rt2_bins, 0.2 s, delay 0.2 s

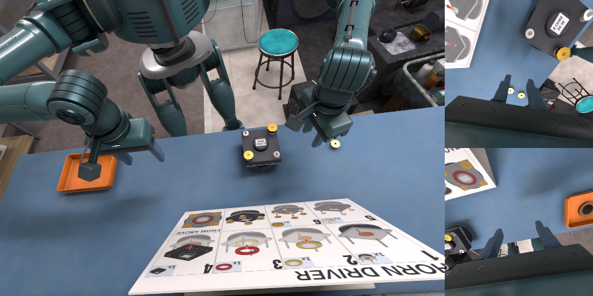R 426 -189 163, 0 -1 -100, -36 -93 1, 68. L 531 196 106, 0 0 -100, -100 9 0, 33. Base. Camera 705 -56 587, -45 8 -89, 41 90 -13

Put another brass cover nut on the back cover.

0 128 128 128 128 128 128 98 132 148 105 128 127 199 178 128 128 128
